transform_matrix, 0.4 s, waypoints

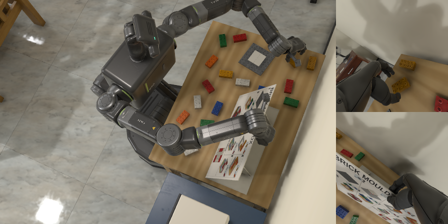R 570 33 247, -47 -4 -88, 85 25 -46, 0, tips 14 38 124, 22 50 124, 6 49 124, -10 43 56, -22 41 51. L 496 489 60, 0 0 -100, -32 -95 0, 54, tips 15 -12 124, 24 -81 125, 7 -82 125, -10 -40 66, -21 -39 60. Base. Camera 752 -407 1801, -31 19 -93, 79 59 -15
right matrix: -0.236 0.853 -0.465 0.570 0.968 0.248 -0.037 0.033 0.084 -0.459 -0.884 0.247; gripper: 0.000; thumb: 0.014 0.038 0.124; index: 0.022 0.050 0.124; middle: 0.006 0.049 0.124; ring: -0.010 0.043 0.056; little: -0.022 0.041 0.051
left matrix: 0.949 -0.315 -0.003 0.496 -0.315 -0.949 -0.003 0.489 -0.002 0.003 -1.000 0.060; gripper: 0.054; thumb: 0.015 -0.012 0.124; index: 0.024 -0.081 0.125; middle: 0.007 -0.082 0.125; ring: -0.010 -0.040 0.066; little: -0.021 -0.039 0.060
base: 0.000 0.000 0.000

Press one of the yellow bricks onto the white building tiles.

right matrix: -0.235 0.855 -0.462 0.570 0.968 0.247 -0.037 0.032 0.082 -0.456 -0.886 0.247; thumb: 0.014 0.046 0.121; index: 0.022 0.047 0.123; middle: 0.005 0.044 0.122; little: -0.021 0.041 0.052
left matrix: 0.949 -0.315 -0.003 0.496 -0.315 -0.949 -0.003 0.489 -0.002 0.004 -1.000 0.053; gripper: 0.055; middle: 0.007 -0.081 0.125
